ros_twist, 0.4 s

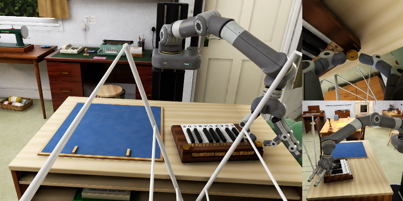R 786 315 69, 20 -10 -97, 59 80 4, 24, tips 0 -25 158, 30 125 157, 0 23 160, -30 125 157. Base. Camera 1553 -66 570, -91 -3 -42, -4 100 3

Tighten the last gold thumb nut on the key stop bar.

twist: {linear: {x: -0.002, y: -0.001, z: -0.001}, angular: {x: 0.02, y: 0.02, z: 1.71}}
gripper: {position: 0.025}
thumb: {thumb_x: 0.000, thumb_y: 0.000, thumb_z: 0.000}
index: {index_x: 0.000, index_y: 0.000, index_z: 0.000}
middle: {middle_x: 0.000, middle_y: 0.000, middle_z: 0.000}
ring: {ring_x: 0.000, ring_y: 0.000, ring_z: 0.000}
cmd_vel: {linear: {x: 0.000, y: 0.000}, angular: {z: 0.000}}
